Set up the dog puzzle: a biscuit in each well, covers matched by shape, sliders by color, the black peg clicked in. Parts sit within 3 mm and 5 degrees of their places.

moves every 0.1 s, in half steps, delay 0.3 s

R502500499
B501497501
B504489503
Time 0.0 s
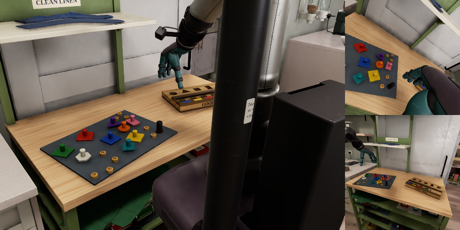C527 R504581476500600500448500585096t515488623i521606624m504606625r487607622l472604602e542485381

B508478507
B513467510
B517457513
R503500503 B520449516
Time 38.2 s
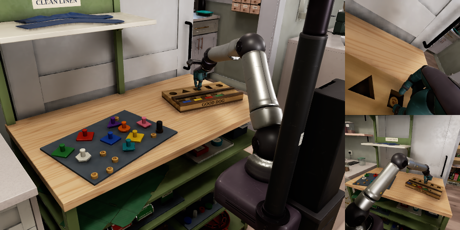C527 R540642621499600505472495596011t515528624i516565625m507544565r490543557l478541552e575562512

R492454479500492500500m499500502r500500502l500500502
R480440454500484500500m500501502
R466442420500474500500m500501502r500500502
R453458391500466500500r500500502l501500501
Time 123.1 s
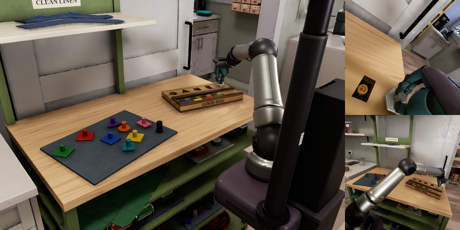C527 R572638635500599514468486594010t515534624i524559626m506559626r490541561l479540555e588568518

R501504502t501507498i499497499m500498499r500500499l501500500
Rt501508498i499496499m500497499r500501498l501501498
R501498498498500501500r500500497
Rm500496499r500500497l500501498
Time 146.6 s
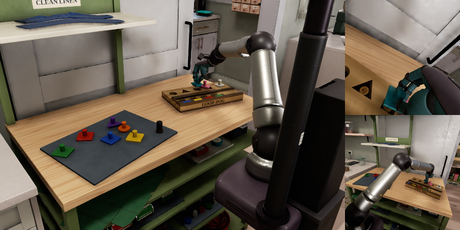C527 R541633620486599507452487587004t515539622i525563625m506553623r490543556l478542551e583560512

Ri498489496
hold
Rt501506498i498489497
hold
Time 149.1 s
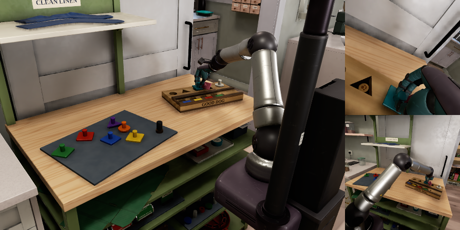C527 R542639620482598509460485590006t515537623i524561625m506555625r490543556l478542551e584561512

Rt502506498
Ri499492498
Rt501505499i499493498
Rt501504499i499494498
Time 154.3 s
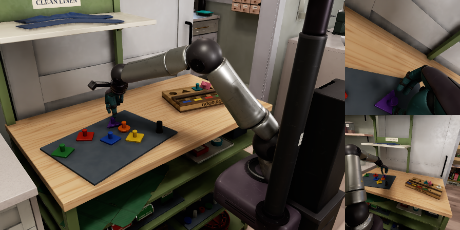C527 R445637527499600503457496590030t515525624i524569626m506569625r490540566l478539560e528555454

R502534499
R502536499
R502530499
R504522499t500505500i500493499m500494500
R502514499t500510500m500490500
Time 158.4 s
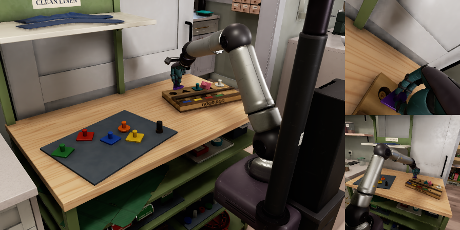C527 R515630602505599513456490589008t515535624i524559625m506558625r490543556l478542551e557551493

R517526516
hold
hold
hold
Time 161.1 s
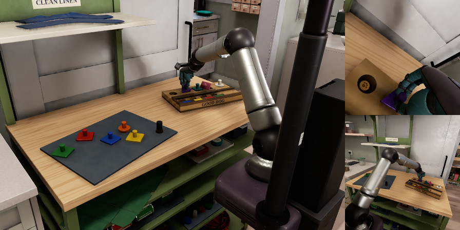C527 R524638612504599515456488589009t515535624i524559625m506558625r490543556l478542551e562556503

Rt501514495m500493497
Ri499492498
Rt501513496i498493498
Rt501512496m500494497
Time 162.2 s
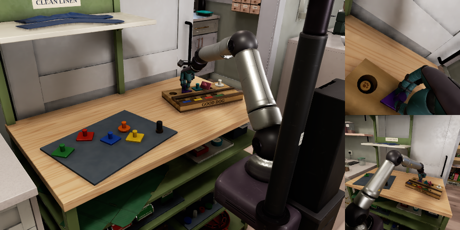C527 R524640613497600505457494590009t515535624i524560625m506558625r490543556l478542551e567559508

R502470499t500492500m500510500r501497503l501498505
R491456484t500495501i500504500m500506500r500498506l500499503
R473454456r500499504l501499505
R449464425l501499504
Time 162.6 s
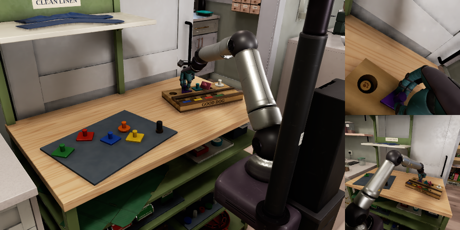C527 R524640612497600505457494590018t515530624i524564625m506563625r490542556l478542551e567559508

R429474400r500500502
R420486384499500498500r500500502l500499502
R415494375r500500502
R415496373r500500502l500500501
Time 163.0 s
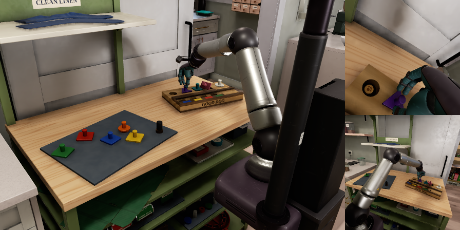C527 R522635609497600505457494590029t514525624i524569625m506569625r490540562l478540556e565555503

R415498373r500500502
R413498373
R413498373
R413498373498500501500
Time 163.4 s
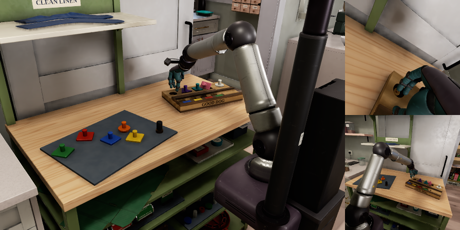C527 R508633590498600505457495590029t514525625i524569625m506569625r490540564l478539559e559548490

R415498373
R415500373
R415500375
R415500375499500498500
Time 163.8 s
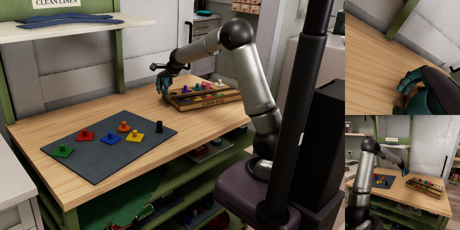C527 R494633570498600505457495590029t514525625i524569625m506569625r490540566l478539559e553545476

R414498375
R415498373
R415500373498500501500
R419502378e468512434
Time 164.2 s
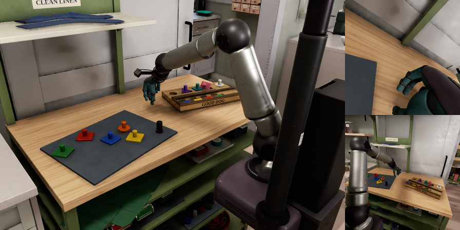C527 R480633550498600504457495590029t514525625i524569625m506569625r490540566l478539559e548543464

R424506389
R438512410
R456520436
R476522461
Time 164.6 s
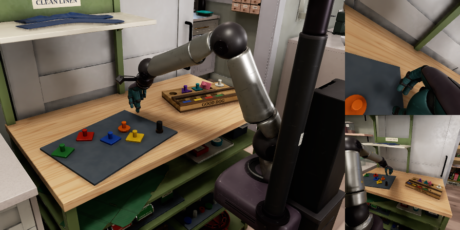C527 R466633531498600504457496590029t514525625i524569625m506569625r490540566l478539559e544544454

hold
hold
R501502498
hold
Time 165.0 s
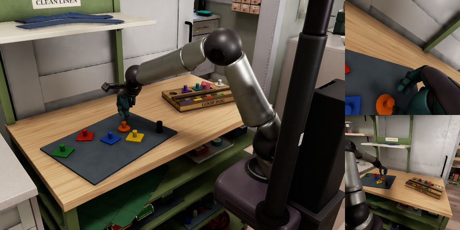C527 R458635519498600503457496590029t514525625i524569625m506569625r490540566l478539559e539547447

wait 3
R504498501
hold
hold
R506510500
R506524500499500498500
R506534500
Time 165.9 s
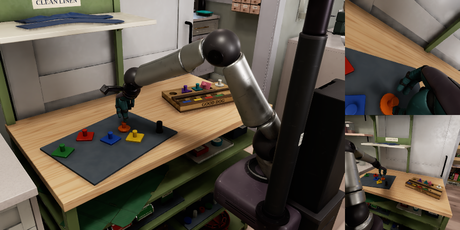C527 R457637518498600503457496590029t514525625i524569625m506569625r490540566l478539559e538547447

R504536501
R502530501
R502524499t501506500i500494500m500495500
R502514499i500490500m500490500
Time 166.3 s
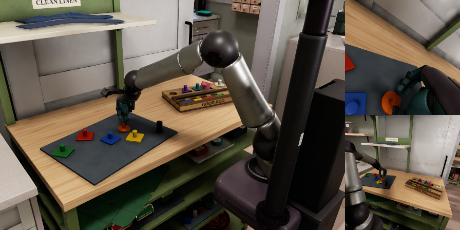C527 R458640518499600503457497590029t514525625i524569625m506569625r490540566l478539559e537548447

R504508499t500505500i500495500m500493500
Rt500504500i500495500m500495500
Rt500503499i499498499m500499499
Rt501514495i498492497m500494497r500501498l501500499
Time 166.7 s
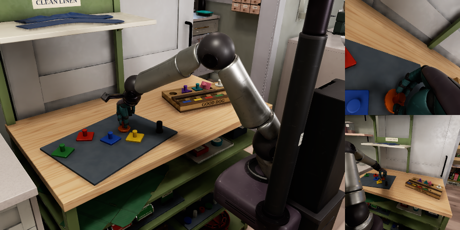C527 R458644518499600503457497590019t515530625i524563625m506564625r490540566l478539559e535549447

Rt500504499i499498500m500499500r500501500l501500500
Rt501509498i499495499m500496499r500500499l500500499
Rt502515495i499490497m499493497r500500497l500500497
Rt502518494m499492497l501500497
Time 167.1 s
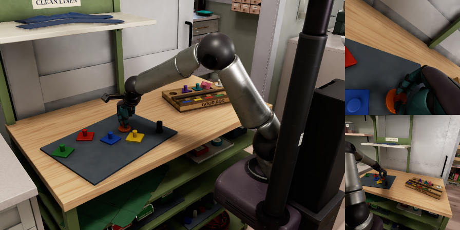C527 R458645518499600503457497590009t515535623i523559625m506559624r490540565l479539559e535550447

Rt502515495m500493498r500500497
R502496501t502512496i498492497m500496498r500500497l501501498
R502482501t501510497i498493498m500497499l500500498
R506462505501500502500t501508498i499495499r500500497l500500498
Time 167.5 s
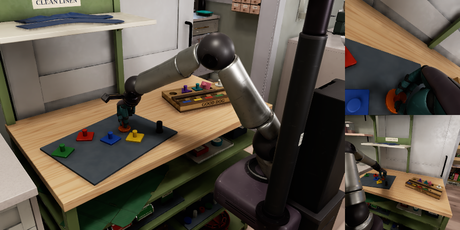C527 R458645518499600503457497590008t515536624i524559625m506557624r490540562l479539556e535550447

R514434519t501507498i499494498m500498499r500501497l500500498
R526418538502500501500t501506498i499495498l500501498
R544424571505500503500t501505499i499496499m500499500
R560440597t501504499r499502499l500501499
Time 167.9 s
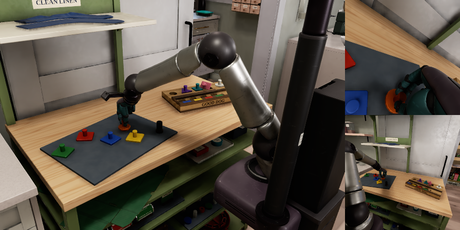C527 R458642518499600503457497590009t515535624i524559626m506558625r490540559l479539554e536549447

R574464618505500503500t500505499r499501500l500501500
R579482629505500503500t500504499m500499499
R582492630505500503500t500503499i499497499r500500502l501500501
R582498632505500503500l501499502
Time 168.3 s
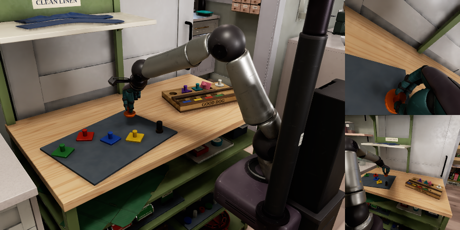C527 R464631529498600505457494590010t515534624i524559626m506558625r490542557l478541552e542545451

R582498632505500503500r500500502
R583498634506500505500
R583498634507500504500t501505499
R583498634i500496499
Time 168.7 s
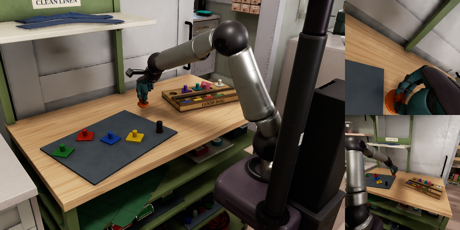C527 R476629550496600507457492590010t515533624i524559626m506558624r490542559l479540554e546544460

R582498632507500502500r500500499
R582498632505500503500l500500499
R582500632505500503500
R580502631506502505500t501504499i499497499
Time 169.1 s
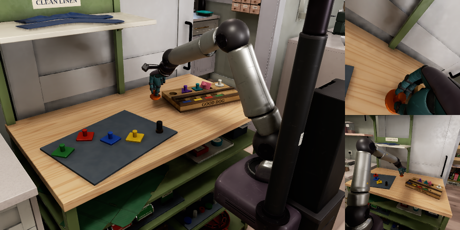C527 R489630571495599510457489590010t515534624i524559626m506558624r490542560l479540554e550545473

R575508622t501503499r500500501l501500501
R567518608505500503500
R550528577
R533534549502500501500
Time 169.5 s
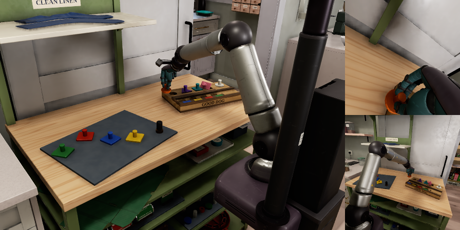C527 R501630591494599513457486589010t515534624i524559626m506558624r490542559l478540553e556548487

R517528522t501505499
hold
Rr500500499l500500499
hold
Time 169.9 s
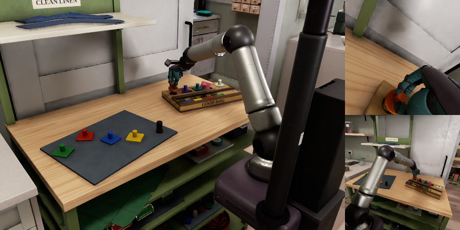C527 R508634604493599514457484589010t515533624i524559626m506558624r490542560l479540554e560553498

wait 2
Rt501503499
R499498498r500500501l500500501
hold
Rt500504499
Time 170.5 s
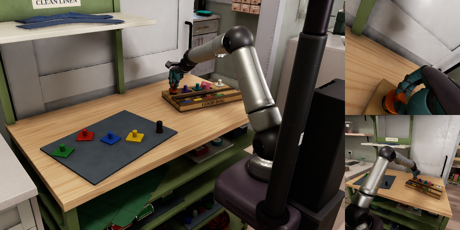C527 R509636604493599514458484589010t515534624i524559626m506558624r490542559l478540553e560554499

Rt500505499i499496498l501500500
Rr500500499l501500499
Rt501505499
Rt501506499i499496499m500498500r500501498l500501499
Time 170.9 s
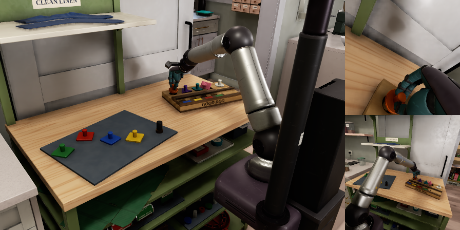C527 R509636604493599514458484589010t515534624i524559626m506558624r490542560l478540554e560554499

Rt501507498m500498499l500501499
R499504498r500501498l500501499
R499508498t501505499
R499512498t501504499m500499500r499500500
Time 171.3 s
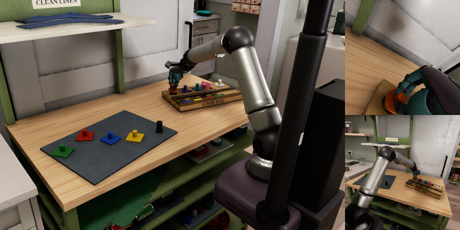C527 R509636604493599514458484589009t515534624i524559625m506558625r490542558l479541553e560554499

R501512498r500499501
R503508495t501504499i499496499l501499501
R504506493i499497499r500500501
R503504495495500497500t501503499r500500501l500499501
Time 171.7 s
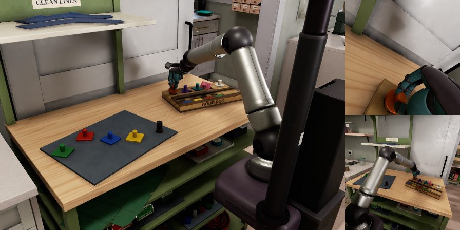C527 R508637604493599515458484589010t515534624i524559625m506558624r490543557l478541552e560555500

R501506498490500495500r500500502l500500501
R497508505483500490500l500500501
R496512507480500489500
R496508507483500492500t501504499
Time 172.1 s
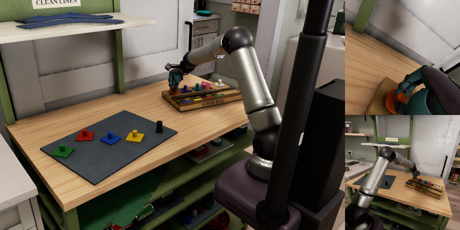C527 R509638604493599514458485589010t515533624i524559625m506558625r490542559l478540553e560555500

R499506502490500495500t501505499
Ri499496499m500499499r500500499
hold
Rl500500499
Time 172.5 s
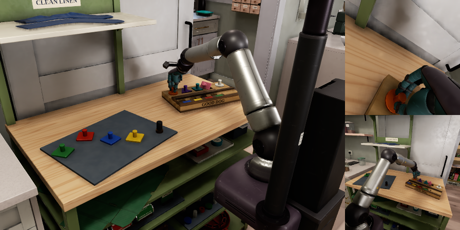C527 R508640605498600504457496590010t515533624i524559625m506558625r490542560l478540554e557558503

Rt501504499
Rt500503499i500497499
R502498499t500501500i500499500m500499500l500500501
Rt500499500i500501500m500501500
Rt500497500i500503500m500504500
R500494500t500495500i500505500m500506500
R500480500t500492500i500510500m500510501r500500502l500500502
R498464494i500507500m500507501r500500503
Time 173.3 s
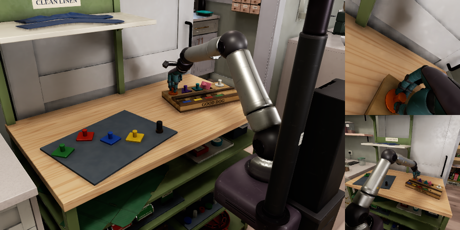C527 R508640605499600503457497590011t515533624i524560626m506558624r490542559l478540554e557559503

R486456473r500501503
R471458444500502500500r500500502l501500502
R451468412500504500500r500500502
R438480389500506500500
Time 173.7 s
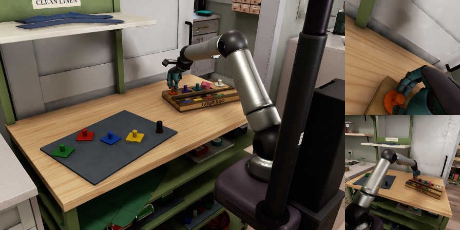C527 R508638605499600503457497590027t515526624i524568626m506568625r490542561l478540556e557558503

R431490377500506500500r500499502l500500501
R429496371500506500500l500499501
R429498371500508500500
R429498371500508500500r500499501l500499501
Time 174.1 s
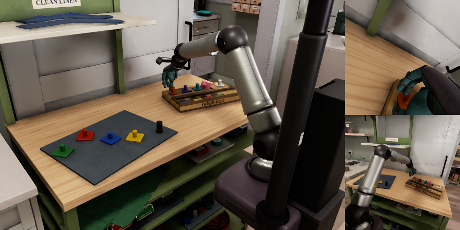C527 R500633592499600503459497591029t514524624i524569626m506568625r490542564l479540558e554553494

R429498371500508500500
R429498371500508500500
R429498371500508500500
R429498371500508500500
